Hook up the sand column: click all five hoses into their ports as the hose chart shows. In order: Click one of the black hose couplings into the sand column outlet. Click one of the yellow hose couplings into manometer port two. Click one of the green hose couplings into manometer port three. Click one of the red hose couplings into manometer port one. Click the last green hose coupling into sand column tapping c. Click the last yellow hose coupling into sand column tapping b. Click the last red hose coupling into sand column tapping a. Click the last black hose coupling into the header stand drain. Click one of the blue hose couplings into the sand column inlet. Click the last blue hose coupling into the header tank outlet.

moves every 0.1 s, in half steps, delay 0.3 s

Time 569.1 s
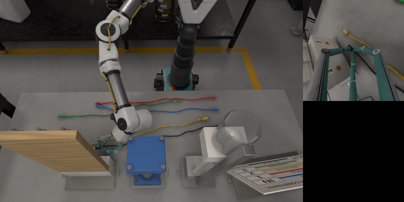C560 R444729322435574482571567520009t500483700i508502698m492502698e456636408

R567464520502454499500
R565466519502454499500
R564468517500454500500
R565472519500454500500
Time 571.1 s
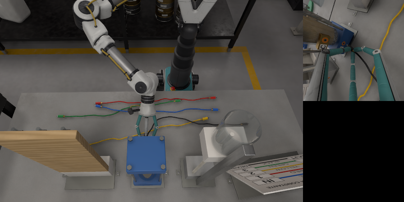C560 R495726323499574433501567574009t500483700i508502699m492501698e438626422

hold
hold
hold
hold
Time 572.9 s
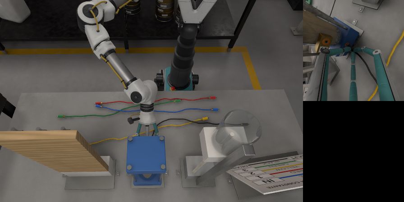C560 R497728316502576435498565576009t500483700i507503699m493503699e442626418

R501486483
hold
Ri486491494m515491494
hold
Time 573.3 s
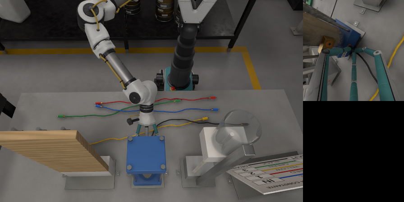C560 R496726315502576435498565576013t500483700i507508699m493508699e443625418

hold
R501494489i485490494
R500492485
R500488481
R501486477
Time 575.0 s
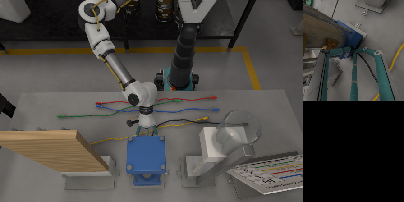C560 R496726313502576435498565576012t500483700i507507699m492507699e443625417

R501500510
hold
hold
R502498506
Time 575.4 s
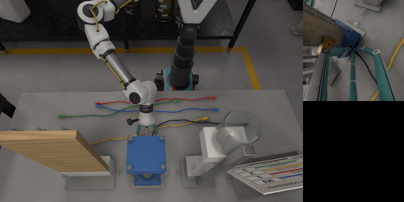C560 R496727315502576434498566576008t500483700i507501699m493502699e442626418

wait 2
Ri508509501m492508501
R501496504i509510501m491510501
R501490504i511511501m490511501
R501480504i505503500m496503500
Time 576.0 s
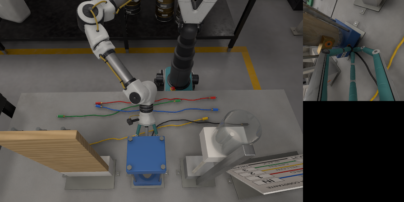C560 R496727315502575434498566575009t500483700i507502698m492502699e442626418

R502460514i499498500m501498500e490476509
R498444526500502500500
R476438537500516500500m502498500
R451446539500530500500
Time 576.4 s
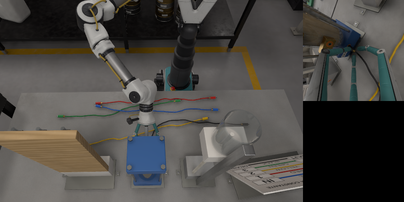C560 R496725315502576434498566576025t500483700i517511699m483511700e441625419

R432464530501540502500
R426482519501544502500e489496512
R423494510501546502500e497498503
R424500505498546501500
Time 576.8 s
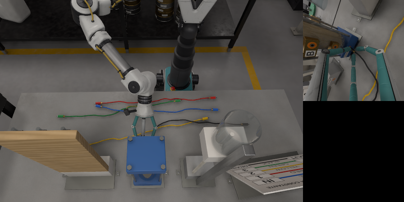C560 R489716321493575435508566575021t500483700i514508700m486508700e436620424

R422500504498546501500
R422500504498546501500
R421500502499546503500
R423502502501546502500e511506488
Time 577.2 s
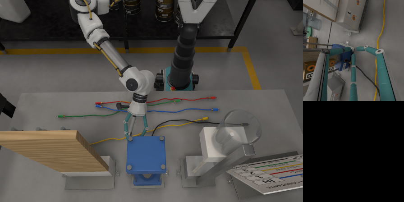C560 R474716323476575439527566570021t500483700i514508700m486508700e436620424

R423502502501546502500
R423502502501546502500
R421504502498546501500
R421508502498546501500
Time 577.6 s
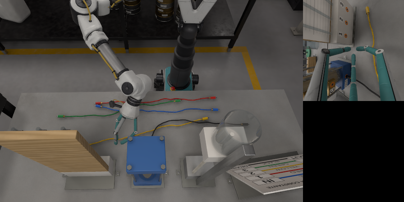C560 R460716323461575447544566561021t500483700i514508700m486508700e437621423

R421510502498546501500
R420512500499546503500
R420512500501546502500
R420518500501546502500e531522471
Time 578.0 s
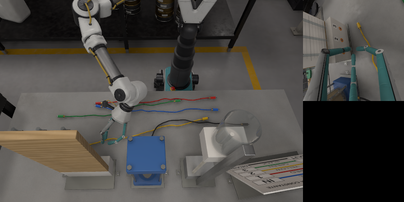C560 R447718324450575457557566548021t500483700i514508700m486508700e438623422

R422528500501546502500
R425540501499544503500
R442542502498534501500
R461534502498522501500
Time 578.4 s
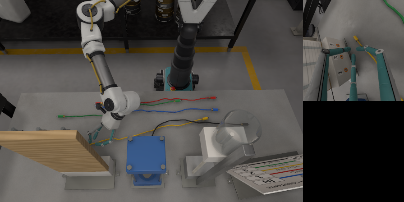C560 R433721325440575472568567532021t500483700i514508700m486508700e442626418

R478520503498512501500
R490510503
R496502501500504500500
hold
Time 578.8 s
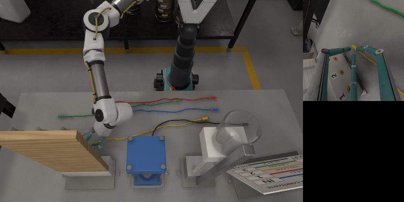C560 R422728325435574484572567518021t500483700i514508700m486508700e448632414

hold
hold
hold
R494510500
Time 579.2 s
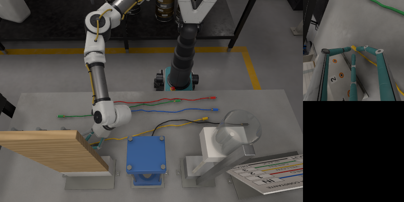C560 R422729325435574485573567516021t500483700i514508700m486508700e448633413

R489524497
R489532499
R496530499498498501500
R501522502
R501516502
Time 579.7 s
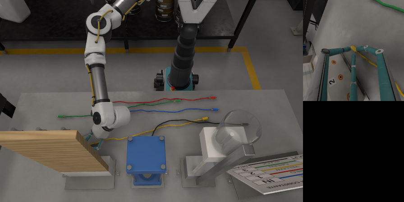C560 R420732325435575486573567516021t500483700i514508700m486508700e449635413

R501510502
hold
hold
hold
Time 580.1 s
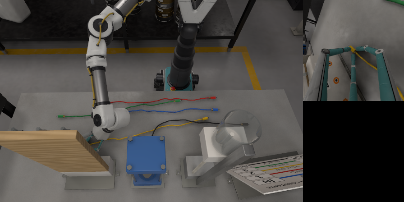C560 R420736324435574484572567517019t500483700i514507699m486507699e450637412

Ri477490493m522490493
hold
Ri483492494m517491494
Ri487499496m514499496
Ri487501496
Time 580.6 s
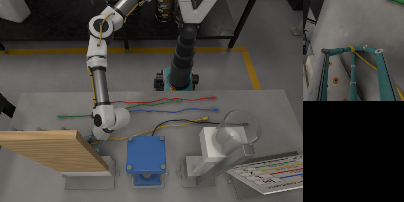C560 R420736325435574485572567517010t500483700i508502698m492502698e450638412

hold
hold
hold
hold
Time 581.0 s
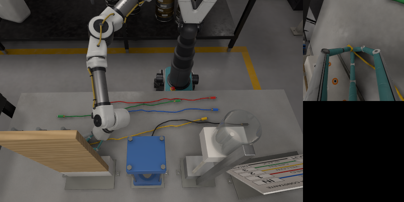C560 R420736324435574485572567517009t500483700i508501698m492501698e450638412

R503478503
R503460503500498500500
R506440506500486500500
R509434510500472500500
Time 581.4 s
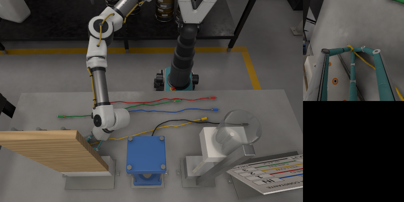C560 R420736324435574485572567517009t500483700i508501698m492501698e450637413

R511440513500462500500
R513450515500456500500
R513460515501454502500
R514464512500454500500e447470557
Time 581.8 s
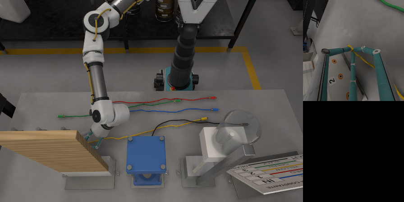C560 R420728325437574478570567523009t500483700i508501698m492501698e442630418

R513468513500454500500
R513470513502454499500
R513474513500454500500
R512478511500456500500
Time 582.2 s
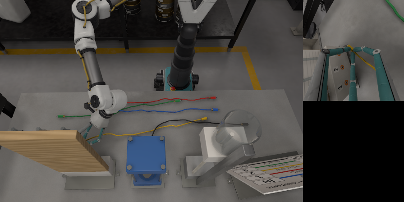C560 R422722325443574464563567539009t500483700i508501698m492501698e435626426

R512484511500456500500
R512488511500454500500
R512492511500454500500
R510496512500454500500
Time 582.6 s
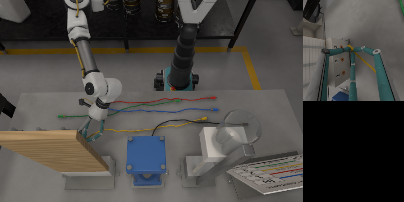C560 R425718326456574450549567556009t500483700i508501698m492501698e426623438

R510500512500454500500e476500550
R509502510500454500500e481500540
R511506507499454498500
R511508501499454498500
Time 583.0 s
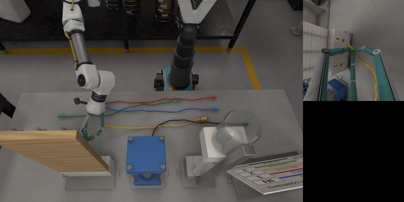C560 R428717327470574440532567567009t500483700i508501698m492502698e421623447

R510514484499454498500
R505518469497456499500
R504516465498464501500
R501510470496476501500
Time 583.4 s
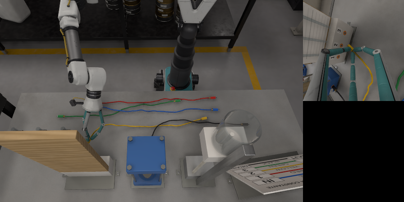C560 R430719327487575435514566574009t500483700i508501698m492502698e419624452

R503504482498486501500
R504500492498492501500
hold
hold
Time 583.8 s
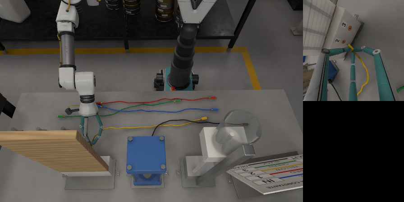C560 R431722322499575434501566575009t500483700i508502698m492502698e420626450

hold
hold
hold
hold
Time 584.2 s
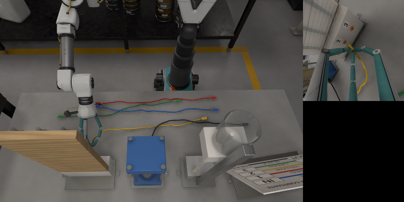C560 R431722321501574433498567574009t500483700i508502698m492502698e420628449

hold
R508496504
hold
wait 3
R503494489500498500500
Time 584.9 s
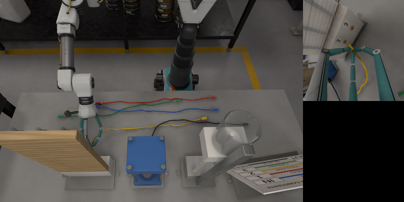C560 R432722321501574433498567574009t500483700i508502698m492502698e420628449

R503494476500496500500
R504498473
R507502481
R508504491
R506502494
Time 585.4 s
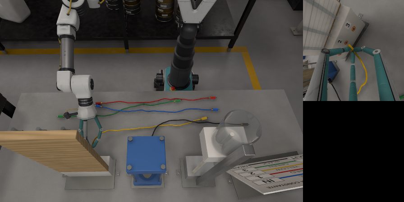C560 R431722317503575433497567574009t500483700i508502698m492502698e421629447

R507502496
R506502494
R505492490
R502480487
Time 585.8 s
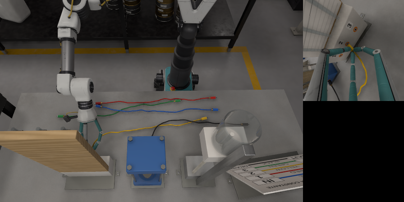C560 R432723316503574433497567574009t500483700i507502698m492502698e422630445

R501478485
R503480484
R504486486
R503490489
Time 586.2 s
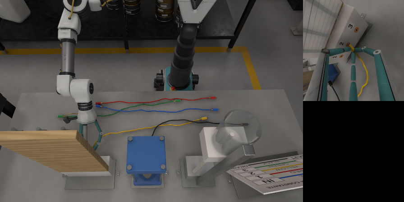C560 R432722314503575434497566575010t500483700i507506698m492504699e423630444

hold
hold
hold
R501494491
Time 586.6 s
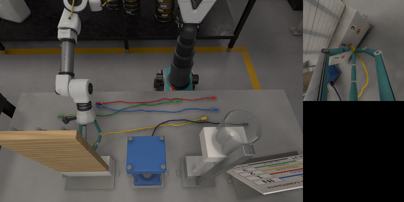C560 R432721313503575434497566575012t500483700i506508698m492506699e423630443

R498494488
R500490485
R502486480m515492494
R505482477
R505482477
